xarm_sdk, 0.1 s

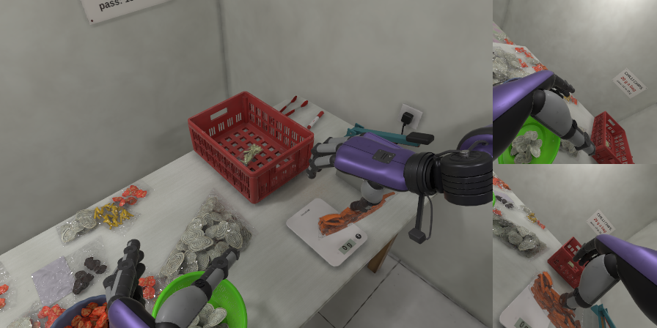R 700 -276 243, 38 -9 -92, 92 18 36, 118, tips 26 11 217, 37 155 219, 7 156 219, -22 156 213, -48 159 190. L 730 179 371, 62 -74 -29, -74 -66 11, 168, tips 26 19 216, 37 -182 218, 7 -183 219, -22 -184 213, -49 -181 180. Camera 385 263 937, 56 -42 -71, -64 -77 -4
right.set_servo_cartesian([700.5, -276.3, 242.9, 158.8, 8.8, 97.7])
right.set_gripper_position(597)
right.move_thumb(26.2, 11.1, 217.2)
right.move_index(36.9, 155.1, 219.2)
right.move_middle(6.7, 155.6, 219.3)
right.move_ring(-21.9, 155.9, 213.1)
right.move_little(-48.0, 159.1, 190.0)
left.set_servo_cartesian([729.9, 178.6, 371.2, 158.2, -72.1, -27.3])
left.set_gripper_position(850)
left.move_thumb(26.3, 18.5, 216.2)
left.move_index(36.8, -182.4, 218.3)
left.move_middle(7.0, -183.0, 219.2)
left.move_ring(-21.9, -184.0, 212.7)
left.move_little(-49.1, -180.8, 180.0)

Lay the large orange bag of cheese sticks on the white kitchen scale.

right.set_servo_cartesian([700.3, -276.5, 243.2, 159.0, 8.9, 97.7])
right.set_gripper_position(598)
right.move_thumb(26.2, 10.6, 217.7)
right.move_index(36.7, 155.4, 219.1)
right.move_ring(-21.8, 156.0, 213.2)
right.move_little(-47.9, 159.0, 190.4)
left.set_servo_cartesian([729.8, 178.5, 371.2, 158.3, -72.1, -27.4])
left.move_thumb(26.2, 18.5, 216.2)
left.move_index(36.9, -182.3, 218.3)
